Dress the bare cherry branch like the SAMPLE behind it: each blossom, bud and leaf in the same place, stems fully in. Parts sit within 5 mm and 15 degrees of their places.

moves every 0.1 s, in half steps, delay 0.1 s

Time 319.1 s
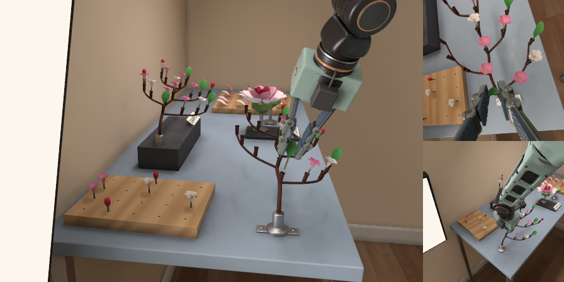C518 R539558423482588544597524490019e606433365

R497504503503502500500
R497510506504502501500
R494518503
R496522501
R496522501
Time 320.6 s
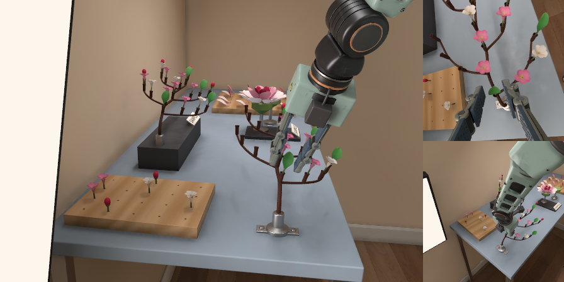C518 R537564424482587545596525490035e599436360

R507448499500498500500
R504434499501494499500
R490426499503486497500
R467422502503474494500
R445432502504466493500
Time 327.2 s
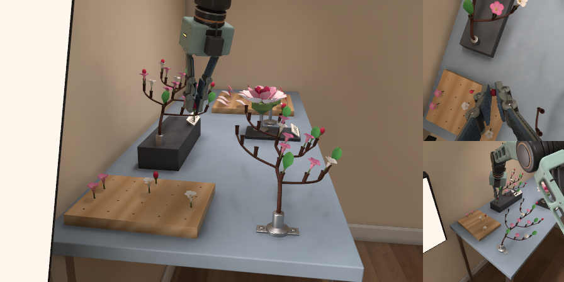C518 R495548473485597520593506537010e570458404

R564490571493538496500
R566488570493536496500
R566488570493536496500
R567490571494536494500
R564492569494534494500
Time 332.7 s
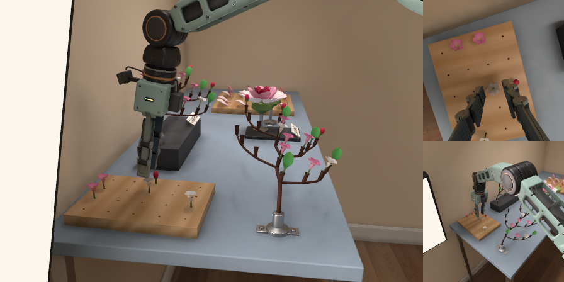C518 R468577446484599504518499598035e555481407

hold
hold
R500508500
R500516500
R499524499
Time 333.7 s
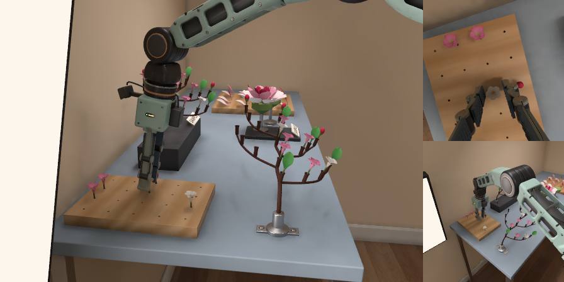C518 R468584446483599504518499598035e553484408

hold
hold
R500500500500500500488
hold
hold
hold
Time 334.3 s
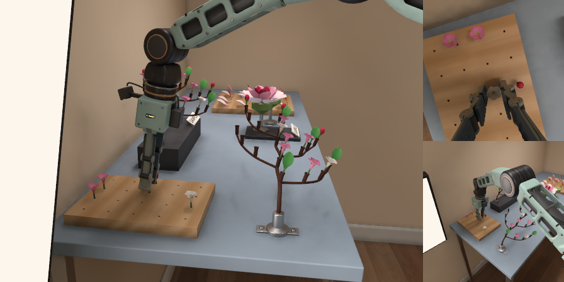C518 R468584446483599504518499598024e554484408

R500488500
R500470500
R503446503500504500500
R507426507499510501500
R516420513496518499500
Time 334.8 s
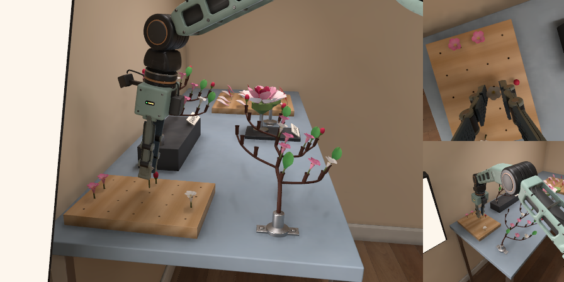C518 R468573447483598504522500598024e556478407

R526420520494530497500
R531424528493536496500
R537428531493536496500
R541432538493538496500
R544438541493538496500
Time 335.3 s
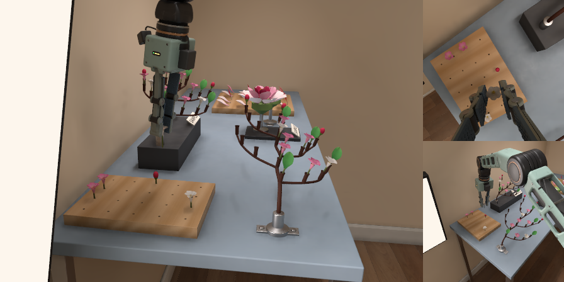C518 R479551456487599503555505584024e561470408

R547440543493538496500
R546444545494536497500
R547446546494536497500
R550448549493536496500
R554452553493538496500
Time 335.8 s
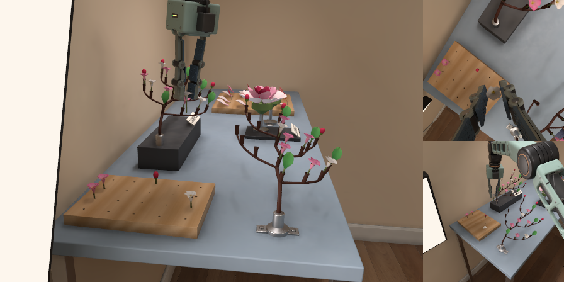C518 R490537467491600501578507562024e567466413

R554460553493536496500
R554464553494536497500
R559470557494536497500
R563478556491536497500
R564490554491538497500
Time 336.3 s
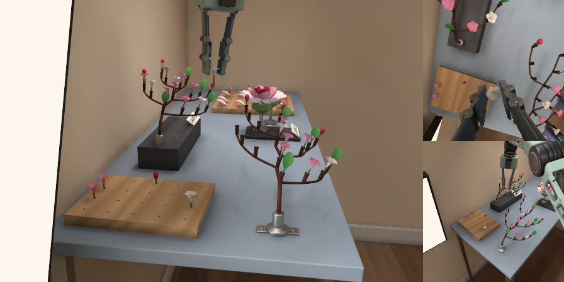C518 R506528482493600497595508531024e572466422

R567504552493538496500
R570518546494536497500
R564538537494536497500
R555558526494536497500
R540566514496530496500
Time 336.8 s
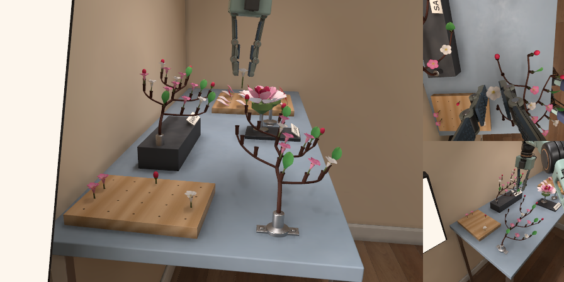C518 R525537494494600492600506492024e579464426

R520560503497518497500
R506542497499508499500
R501522496
hold
R500498500
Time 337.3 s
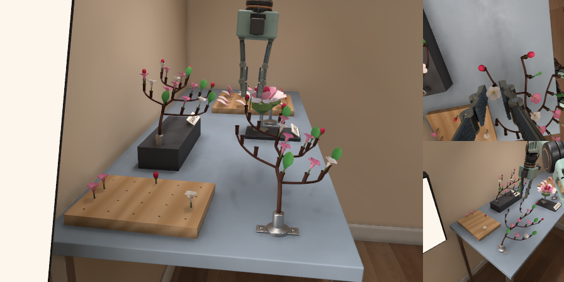C518 R527545493494599492599504486024e578464426

hold
R500504500
R500510500
R499516499
R497522497
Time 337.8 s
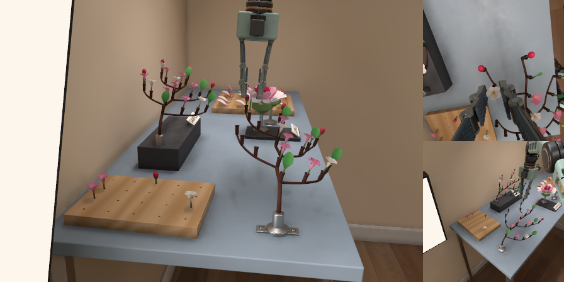C518 R527547493495600492599504487024e578464426

R497524494
R497522494
R499516496e491502492
hold
hold
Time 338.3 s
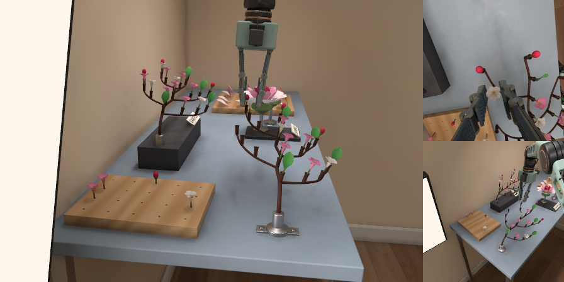C518 R526551492494600492599505487024e577465425

hold
R500504500500500500510
hold
hold
hold
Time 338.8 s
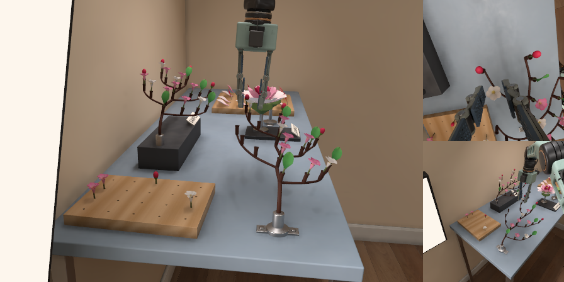C518 R526552492494600492599505487035e577465425

R501490501
R501476504
R496454507501498501500
R489432506504490501500
R470424499507480504500
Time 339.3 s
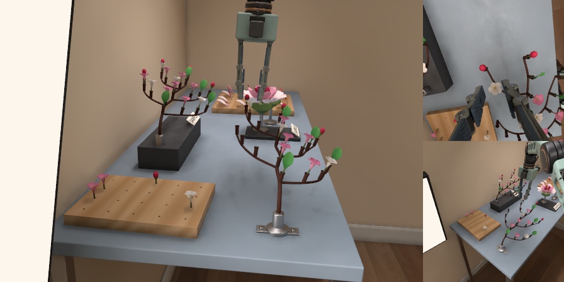C518 R525542494494600493599506490035e578464425

R450430488511472506500
R435446478513468507500
R425462468513468507500
R423480464513468507500
R419494460513466510500
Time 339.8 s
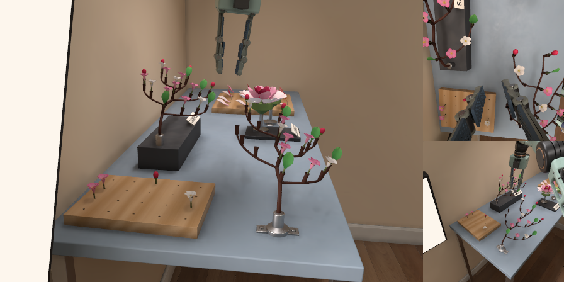C518 R508529487488599502598511519035e574463420

R420504456513466510500
R425514457514468508500
R425522454514468508500
R427526454511468508500
R427530454511466508500
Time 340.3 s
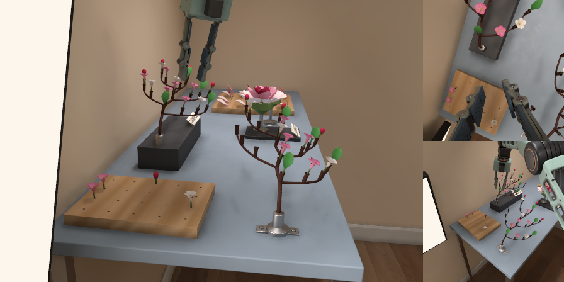C518 R487533475479597509586514550035e569463413

R429536456514466508500
R430538457514468508500
R430540457513468510500
R432546461513466510500
R433546463513466510500
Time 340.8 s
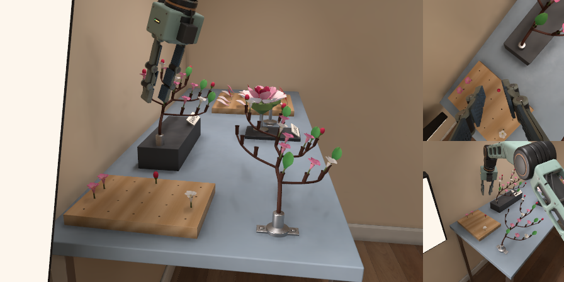C518 R466545462467594512562511578035e564467408

R433550463514466508500
R435554464513468507500
R440558470511468508500
R442562474513468510500
R447568477513468510500
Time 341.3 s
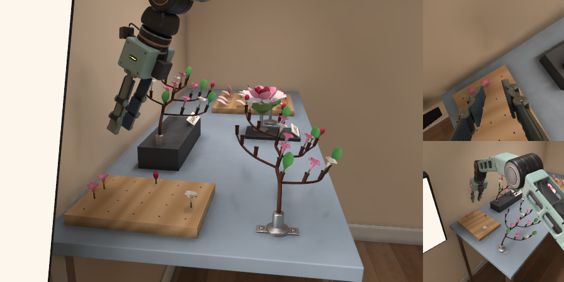C518 R451560454458590512537505593035e557477407

R453576479513468510500
R466576486510474507500
R483564495507486504500
R494540497503494503500
R499516499
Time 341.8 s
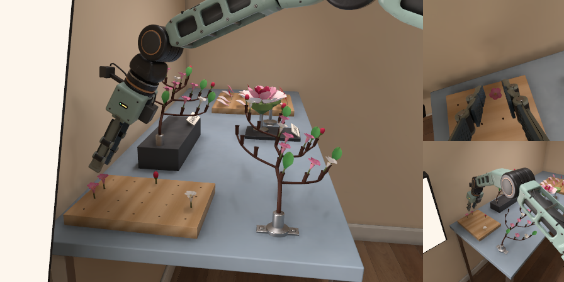C518 R443577451451587510518499598035e553487410

R501504501
hold
hold
R501508501
R501518501
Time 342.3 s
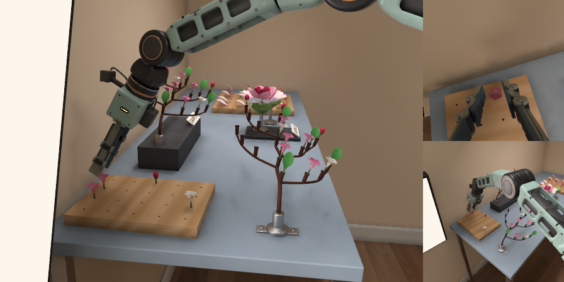C518 R443578451451586510519499598035e553487410

R501528501
R500528500
R500524500
R500518500
R500510500
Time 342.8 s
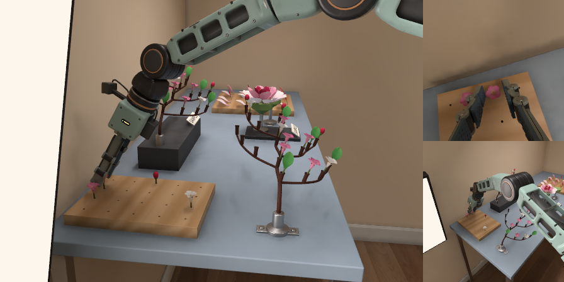C518 R443585451451587510519499598035e552491411

hold
hold
R500498500500500500488
hold
hold
hold
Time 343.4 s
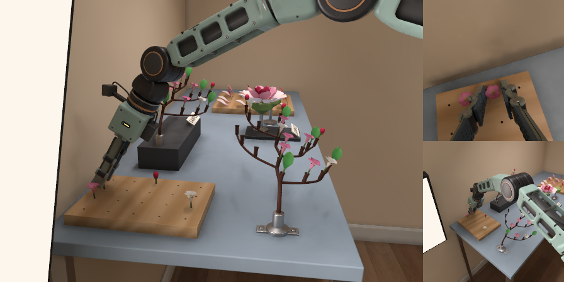C518 R443585451451587510519499598025e552491411

R500498500
R500480500
R500458500
R507436501499506499500
R514424503497516500500
